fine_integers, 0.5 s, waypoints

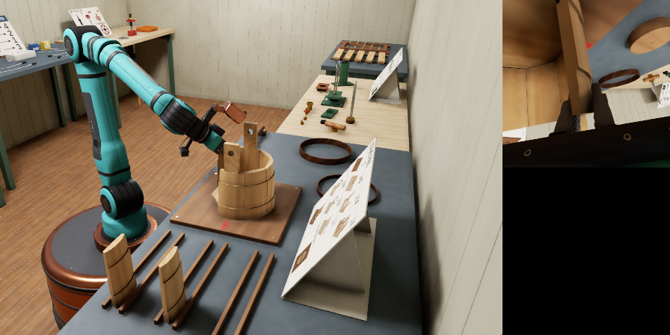R 559 0 944, 47 60 -65, -78 63 1, 16. Base. Camera 1103 -1052 1489, -37 81 -45, 91 42 2
55890,-43,94450,-9984,20967,4765,1597,0,0,0

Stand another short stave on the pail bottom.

56328,-434,94441,-9983,20976,4772,3496,3,-14,0
